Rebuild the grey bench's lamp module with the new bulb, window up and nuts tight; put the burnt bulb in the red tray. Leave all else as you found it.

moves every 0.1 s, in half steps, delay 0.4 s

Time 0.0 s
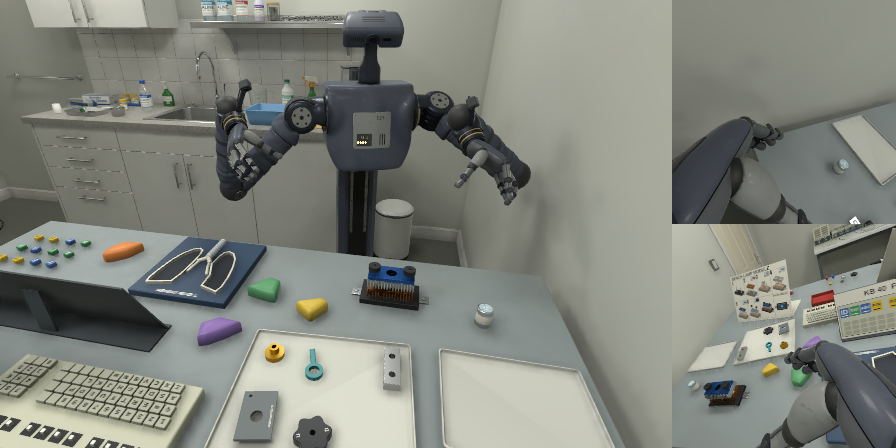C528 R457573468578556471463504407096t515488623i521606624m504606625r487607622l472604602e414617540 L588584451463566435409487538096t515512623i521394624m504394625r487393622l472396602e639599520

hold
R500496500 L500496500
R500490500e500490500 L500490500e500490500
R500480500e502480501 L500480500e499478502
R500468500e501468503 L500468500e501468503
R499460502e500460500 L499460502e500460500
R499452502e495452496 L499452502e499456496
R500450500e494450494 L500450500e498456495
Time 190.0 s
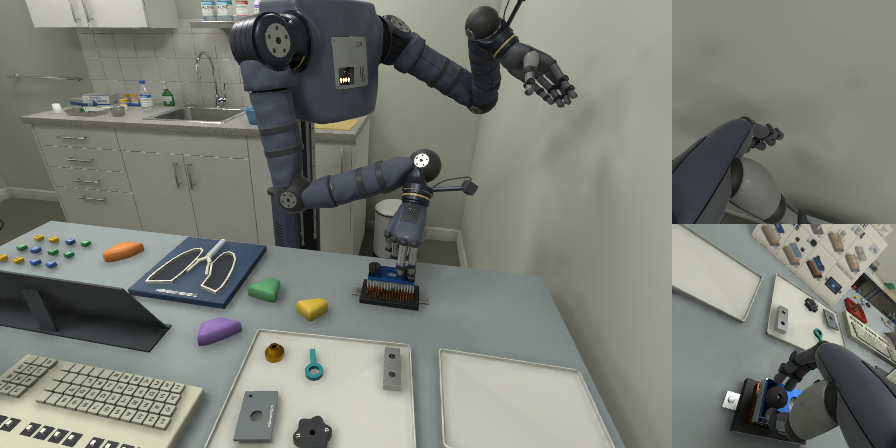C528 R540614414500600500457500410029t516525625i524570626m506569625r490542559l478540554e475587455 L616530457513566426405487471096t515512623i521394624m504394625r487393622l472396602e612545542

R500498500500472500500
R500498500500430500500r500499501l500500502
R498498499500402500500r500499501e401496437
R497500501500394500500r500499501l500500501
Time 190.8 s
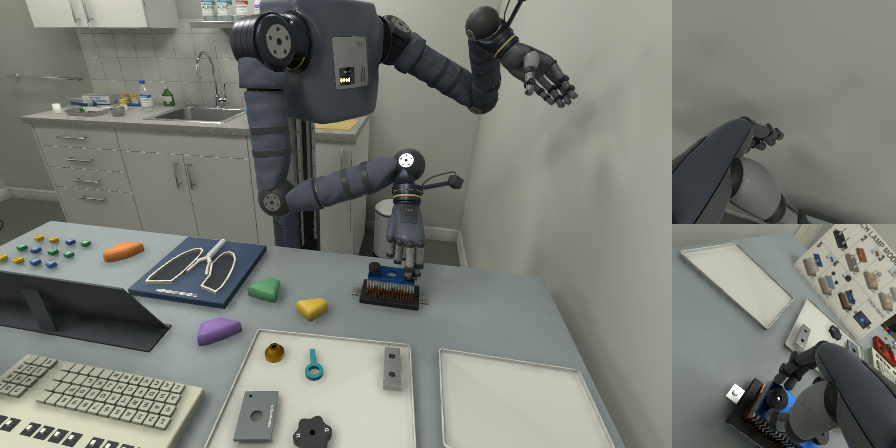C528 R540613413500600500500500400030t515525625i524569626m507569625r490541565l478539559e463588447 L616530458513566426405487471096t515512623i521394624m504394625r487393622l472396602e612545542

R500500500503394499500
R498498499503394499500
R500498500503396499500
R501498498503402497500e515422416
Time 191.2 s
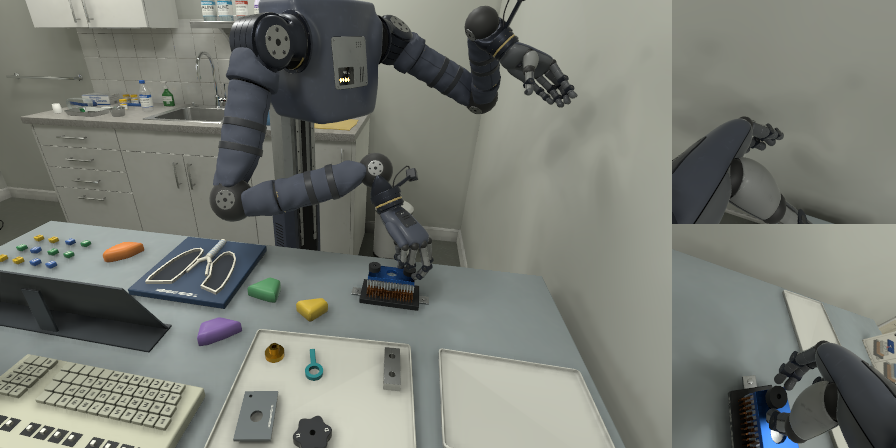C528 R540613414499600499572501430030t515525625i524569626m507569625r490540566l479539559e443579427 L616530458513566426405487472096t515512623i521394624m504394625r487393622l472396602e612545542

R501498496503408499500
R501498496503408499500
R501498498503406499500
R502498501503400499500
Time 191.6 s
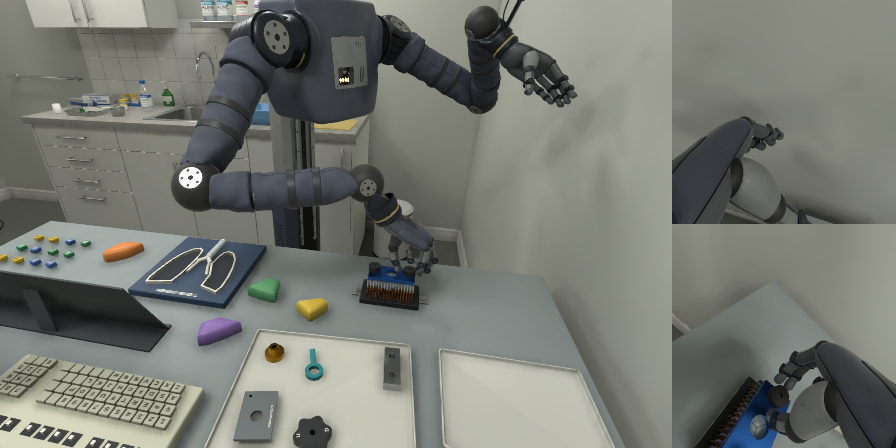C528 R540614414499600499600501502030t515525625i524569626m507569625r490540566l479539559e437562406 L616530457513566426405487471096t515512623i521394624m504394625r487393622l472396602e612545542

R502500501502396501500t500505500i500495500m500496500
R504500501502394501500i500494500
R504500501502400501500t500505500i500494500m500495500
R502498501502436501500t500505500i500495500m500501500
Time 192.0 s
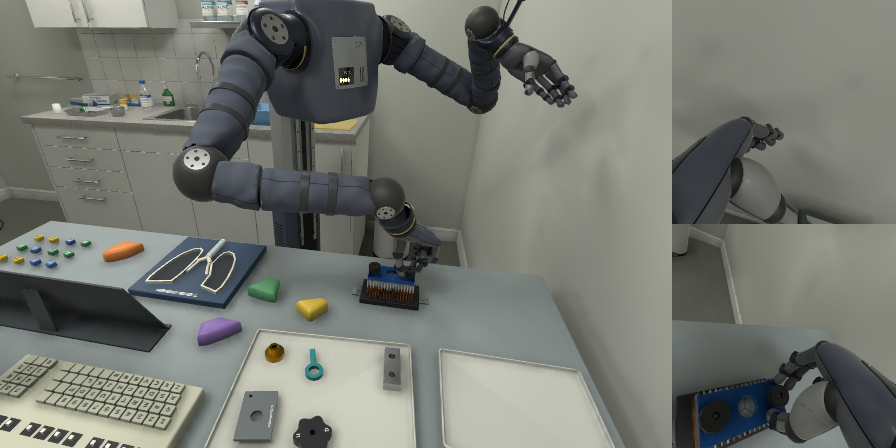C528 R540614414500600499581501559030t515525625i524569626m507569625r490540566l479539559e446554396 L616530457513566426405487471096t515512623i521394624m504394625r487393622l472396602e612545542

R500498500499476502500t500504499i500497499m500499500
Rt500512496i499494497m499496498r500500498l500500498
Rr500500497
Rt501510497i499494498l501500497
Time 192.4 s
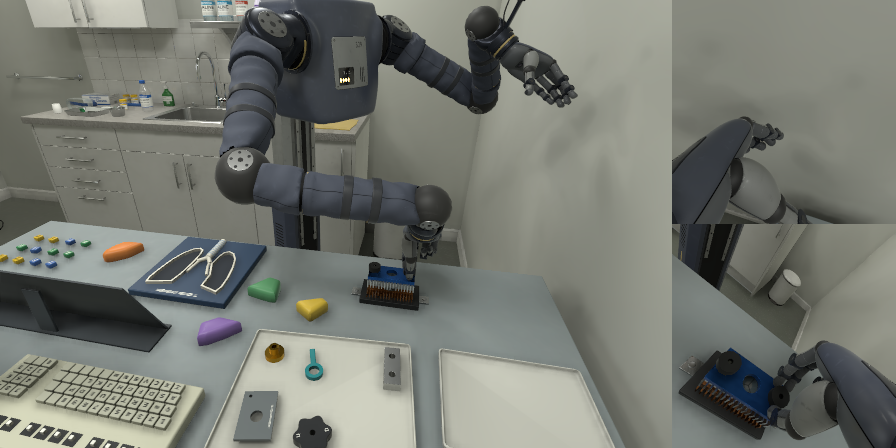C528 R540614414500600500518500598022t515528625i524565626m507566625r490540566l479539559e465554394 L616530457513566426405487471096t515512623i521394624m504394625r487393622l472396602e612545542

Rt501511497i499493499m500496499r500500497
R499498502t501513496i499492498m500495498r500500497l501500498
R499498504l500500498
Rr500500497l500500498
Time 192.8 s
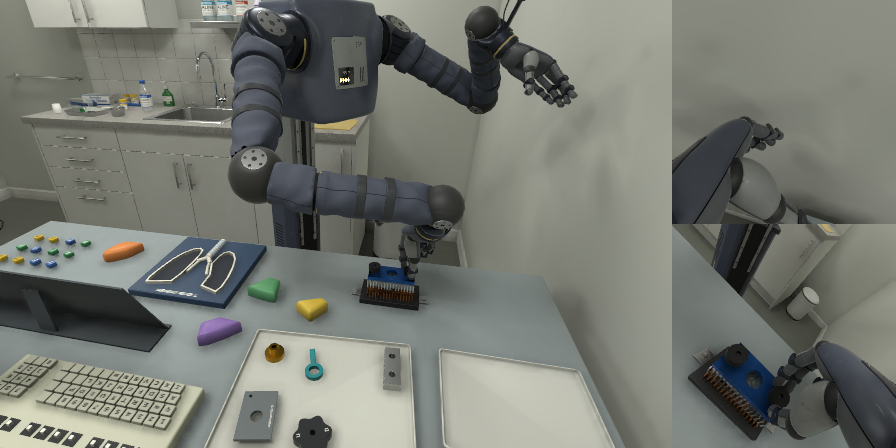C528 R540614414500600500499500600020t515529624i524564625m506565625r490540565l479539559e468553394 L616530457513566426405487471096t515512623i521394624m504394625r487393622l472396602e612545542

Rm500496499l500500498
Rt502514496r500501497l500501498
Rl500501498
R499498502500522500500t502516496l500501498
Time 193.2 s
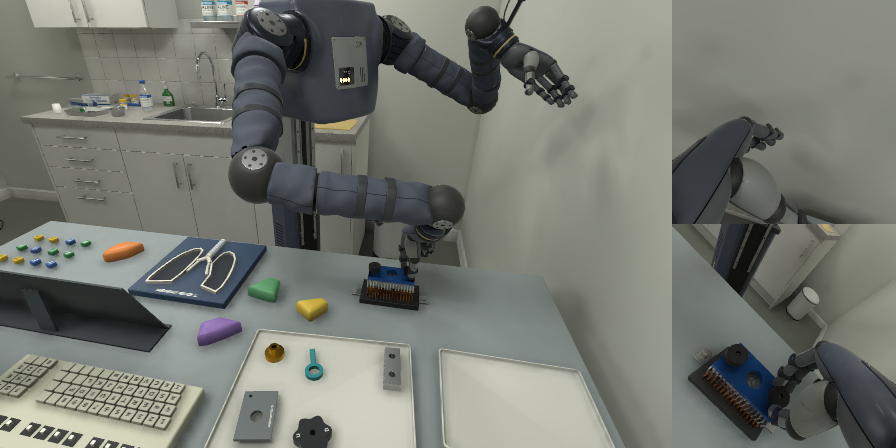C528 R540614414500600500499500600019t515529624i524563625m506564624r490540561l479540555e468553394 L616530457513566426405487471096t515512623i521394624m504394625r487393622l472396602e612545542

R499498502500566500500t502518495i498492498m500495498r499501499
R499498502501596498500t502520493i498491497m500494497r499501499l500501499
R497498501501606498500t502518494m500495498
R499498502500606500500t503519494m500493498r500501499
R501498503500604500500m500492497e424506524
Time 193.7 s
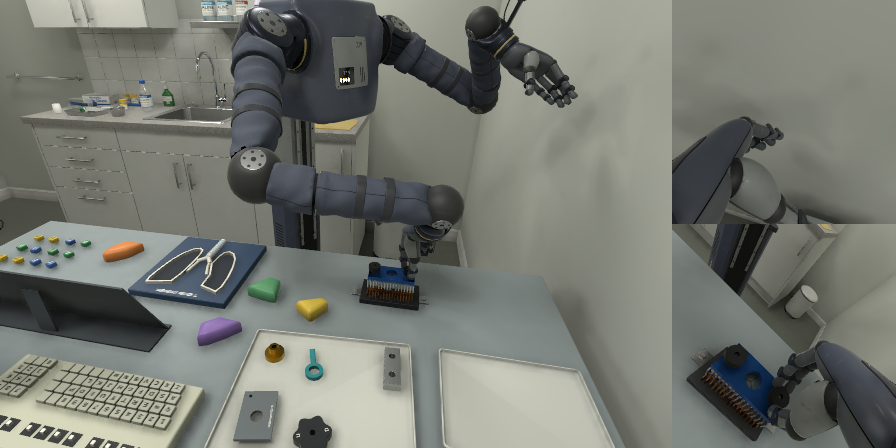C528 R540614414499600500505500600019t515529624i524563625m506564625r490541558l479541552e466554394 L616530457513567426405487471096t515512623i521394624m504394625r487393622l472396602e612545542

R503498503499604497500r500502499e433544557
R502498501499606497500e447574587
R500498500498608499500e467580599
R501498498498608499500
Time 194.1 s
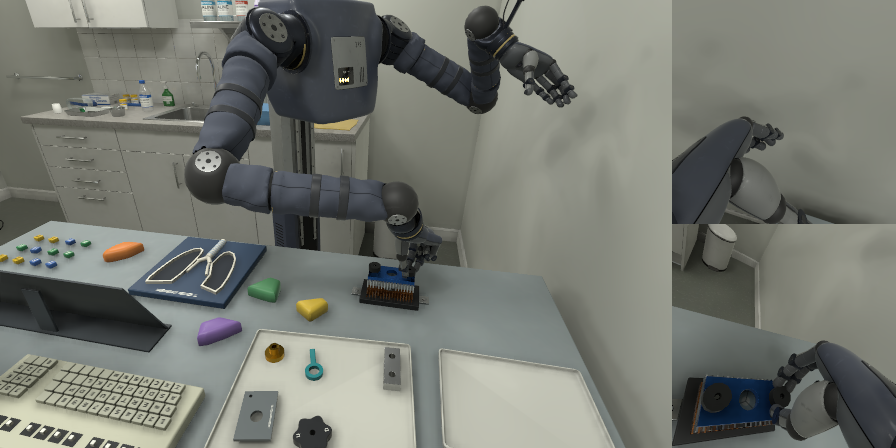C528 R540614414499600500572501570018t513531624i524563625m506565625r490542557l478542551e447554396 L616530457513566426405487472096t515512623i521394624m504394625r487393622l472396602e612545542

R501498498498608499500
R501498498498608499500
R501498498497610501500
R499498496497610501500
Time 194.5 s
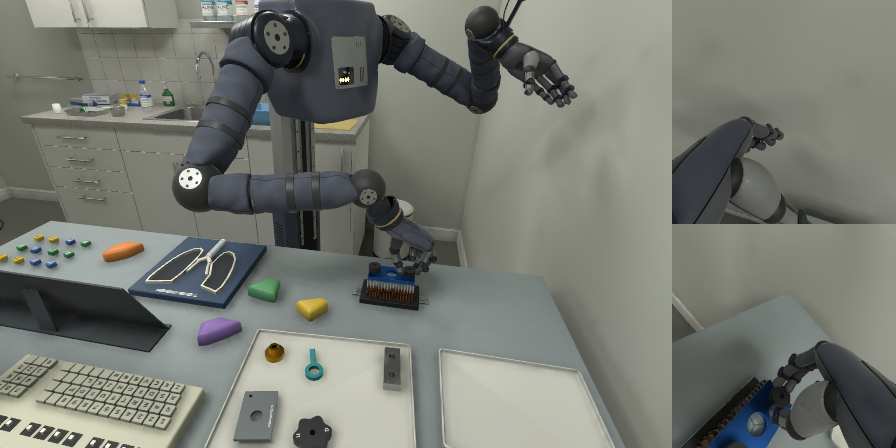C528 R540614414500600501600500499018t514530624i524563625m507565625r490543556l478542551e437567412 L616530457513566426405487471096t515512623i521394624m504394625r487393622l472396602e612545542

R499498497499608502500e592536582
R499498497499608502500t504519494e595520543
R497498497499608504500
R497498497499608502500e608504554
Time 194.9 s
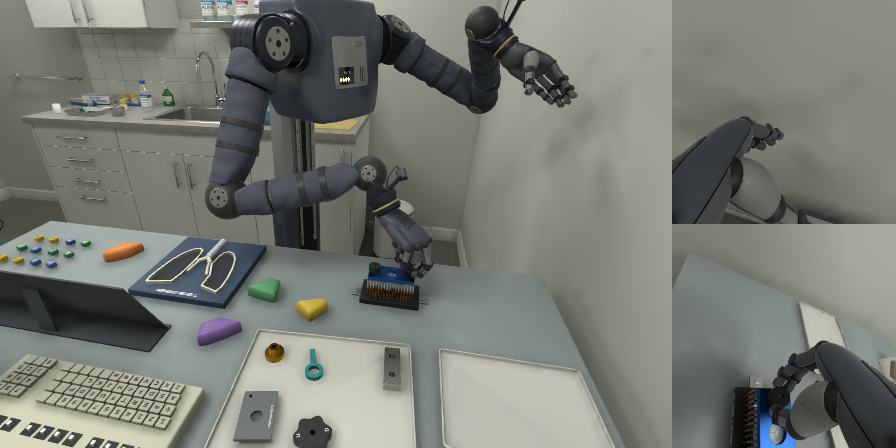C528 R540614414501600501569500428019t514530624i524563625m507565625r490543556l478542551e444582436 L616530458513566426405487471096t515512623i521394624m504394625r487393622l472396602e612545542

R496498499499586502500e585494530
R496498501499544502500t507519494
hold
hold
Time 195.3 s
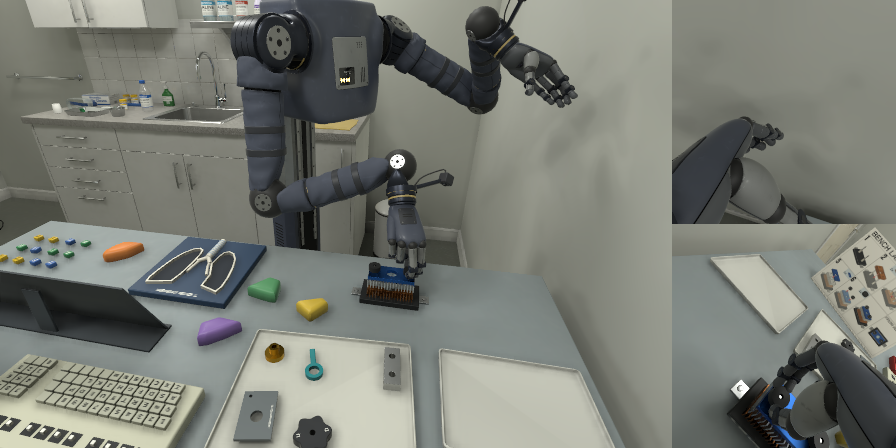C528 R541614414501600501496501400018t514530624i524562625m507565624r490543556l478542551e464588451 L616530458513567426405487471096t515512623i521394624m504394625r487393622l472396602e612545542

R494498500
Rt504511497i499496499m499495498
Rt500501500i500499500m500499500
Rt500499500i500501500m500501500
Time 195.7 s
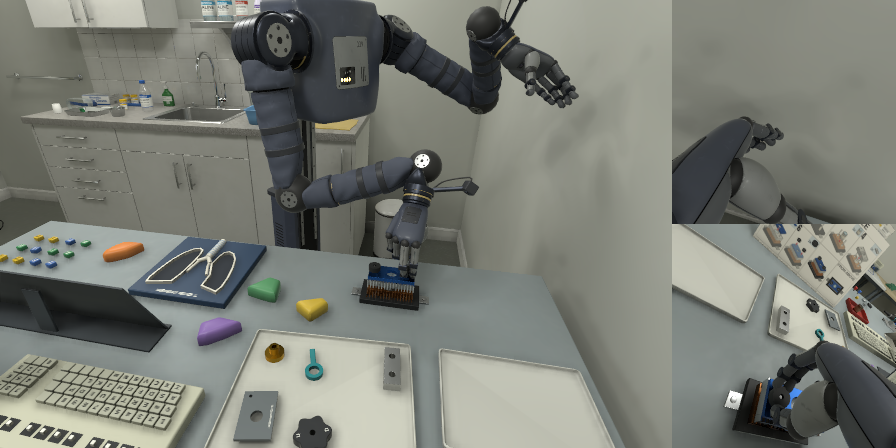C528 R541614414500600500458500409018t512531624i524562625m507565625r490543556l478542551e475587455 L617530457513566426405487471096t515512623i521394624m504394625r487393622l472396602e612545542

Rt500498500i500503500m500503500
R497500501500500500500t500497500i499504500m500504500
Rt500495500i499506500m500505500r500499502l500499501
R500500500t501495500m500502500r500498503
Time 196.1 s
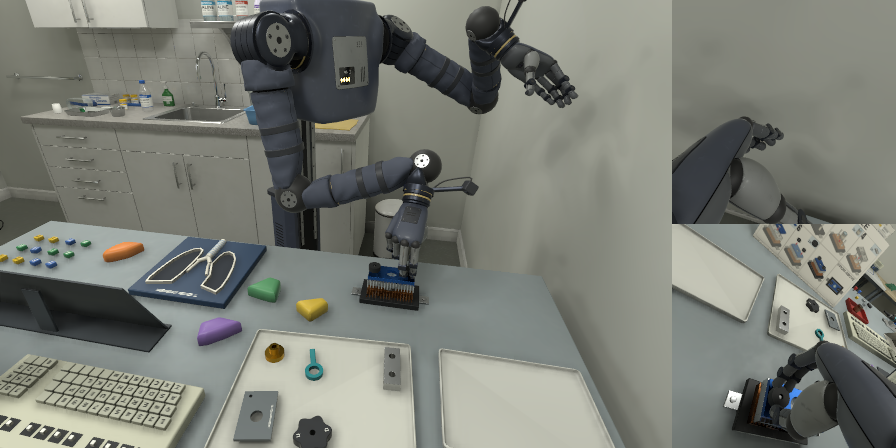C528 R541614414500600500458500409019t513530624i524562625m507565625r490543556l478542551e475587455 L616530457513566426405487471096t515512623i521394624m504394625r487393622l472396602e612545542

Rt502497500r500498507l501498505
Ri500502500m499500500r500500505l501499504
Rr500499503
R500484500500494500500t501497500i500504500m500503500r500500502l500500502
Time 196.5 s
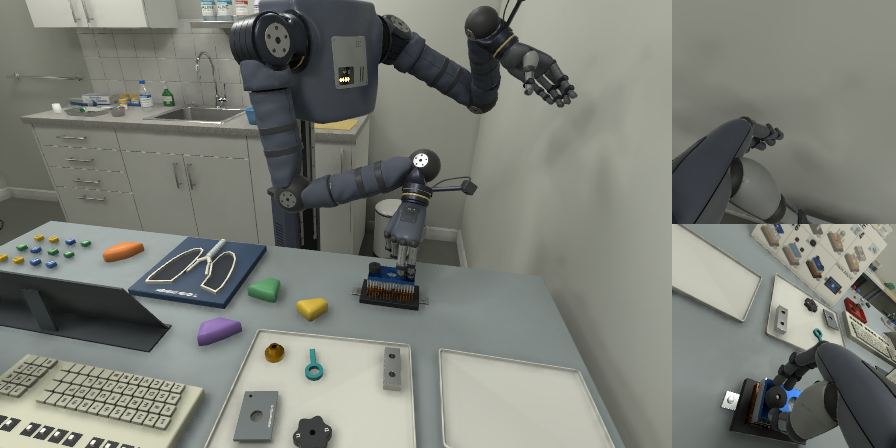C528 R540613414500600500457500410028t513526624i524567625m507570625r490543556l478541551e475587455 L616530457513566426405487471096t515512623i521394624m504394625r487393622l472396602e612545542

R500452500500480500500i500503500r500500502e499500496
R501428503500470500500t500495500i500505500m500506500r500500502l500500502e502500505
R503426510500466500500r500500502l500500502e506500513
R506436524497460490500t500496500i500504500m500504500e486504514
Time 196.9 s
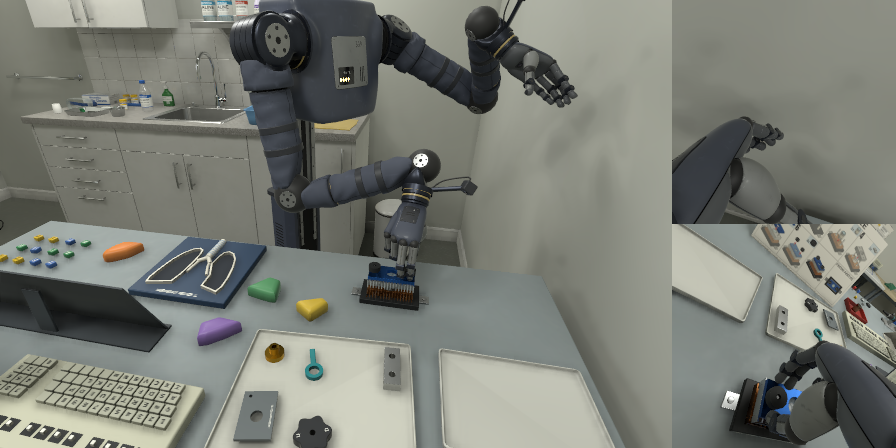C528 R540614414500600500458500409033t514523624i524570625m506570625r490541562l479540556e475587455 L616530457513566426405487471096t515512623i521394624m504394625r487393622l472396602e612545542

R510450538488448474500t500497500r500499501
R512464549484440462500t500496500i500503500m500503500r500499501l501500501
R515470559483436458500e383498477
R518474564484434456500t500496500i500504500m500504500e377484439
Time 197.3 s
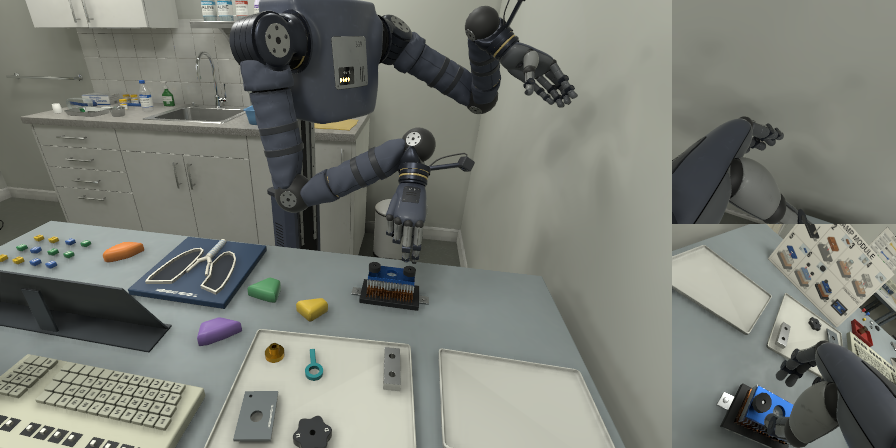C528 R540601415500600500476500403042t515518624i524576625m506576625r490541565l478540558e475587456 L616530457513566426405487471096t515512623i521394624m504394625r487393622l472396602e612545542

R519478564486434457500e381474430
R520480562486436457500t500497500i500504500m500503500e389464435
R522478563486436457500i500502500
R517482555489446464500
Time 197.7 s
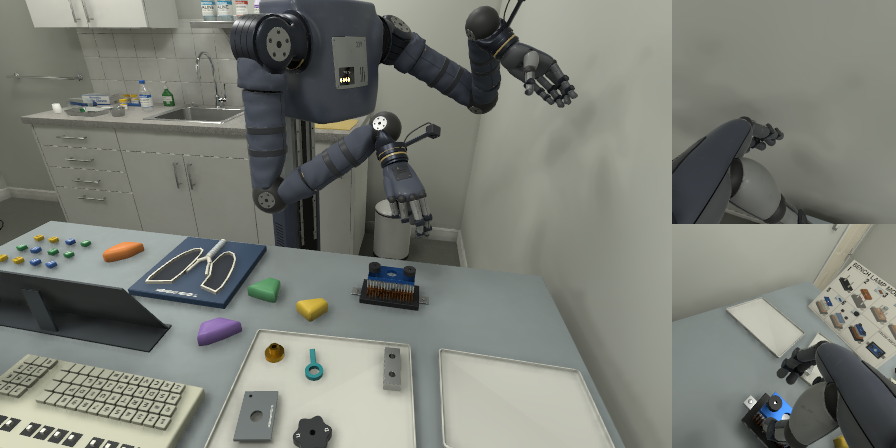C528 R544591424525597494517490402050t515514624i524579625m506579625r490540566l479539559e458588455 L616530458513566426405487472096t515512623i521394624m504394625r487393622l472396602e612545542

R507492528496472482500
R502500507500492494500
hold
hold
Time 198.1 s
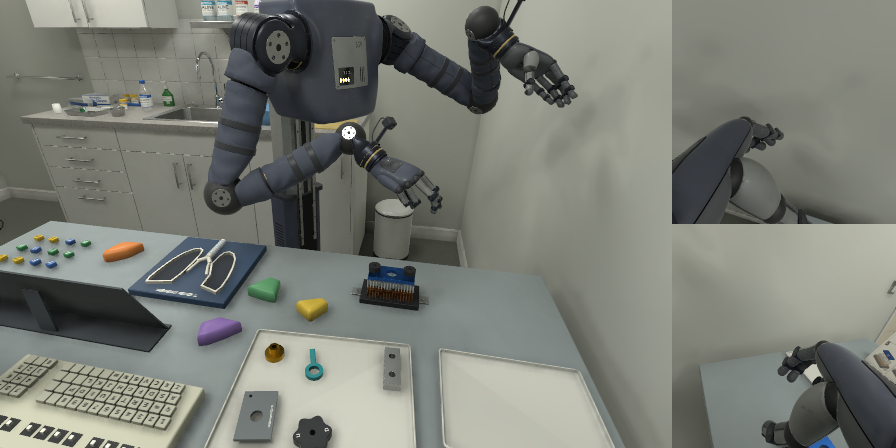C528 R549586436552586501550470419056t515511624i524583625m506582625r490540566l479540559e435581441 L616530457513566426405487471096t515512623i521394624m504394625r487393622l472396602e612545542

hold
hold
R498502499
hold
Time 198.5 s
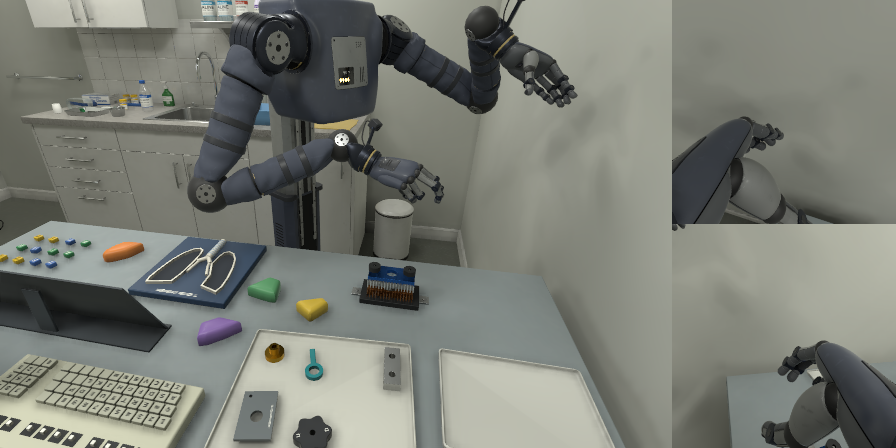C528 R551584442561579508560461431057t515511624i524583625m506583625r490540566l479540559e431579437 L616530457513566426405487471096t515512623i521394624m504394625r487393622l472396602e612545542

R501502498
hold
R500500500
hold
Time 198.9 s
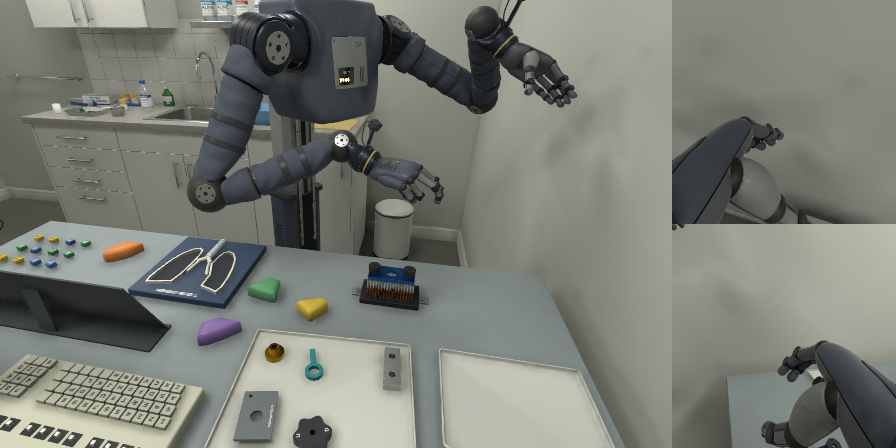C528 R551585442561579508560461430057t515511624i524583625m506583625r490540566l479540559e431579437 L616530457513566426405487471096t515512623i521394624m504394625r487393622l472396602e612545542

hold
hold
hold
hold
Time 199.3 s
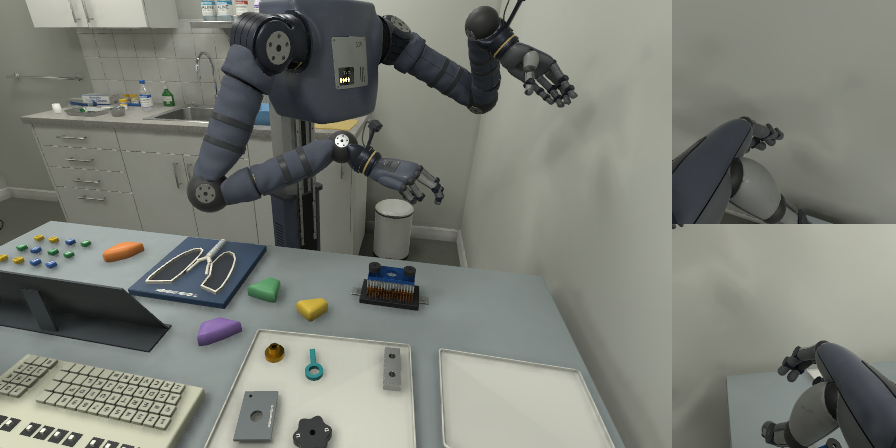C528 R551585442561579508560461430057t515511624i524583625m506583625r490540566l479540559e431579437 L616530457513566426405487471096t515512623i521394624m504394625r487393622l472396602e612545542

hold
hold
hold
hold
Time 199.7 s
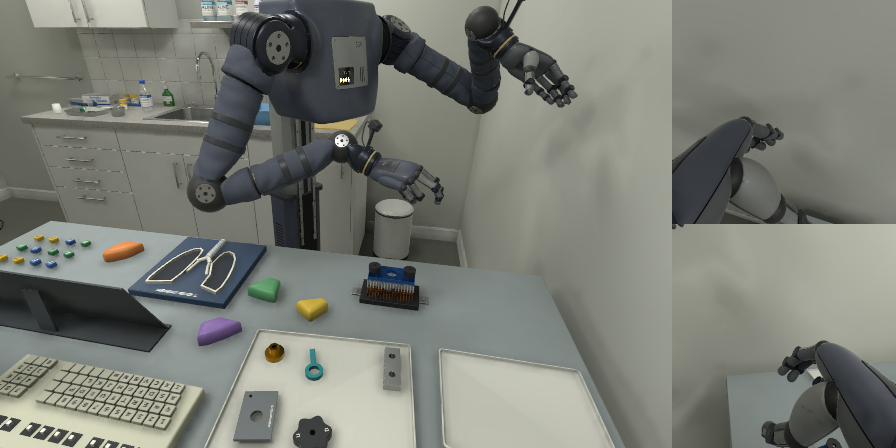C528 R551585442561579508560461430057t515511624i524583625m506583625r490540566l479540559e431579437 L616530458513566426405487471096t515512623i521394624m504394625r487393622l472396602e612545542

done
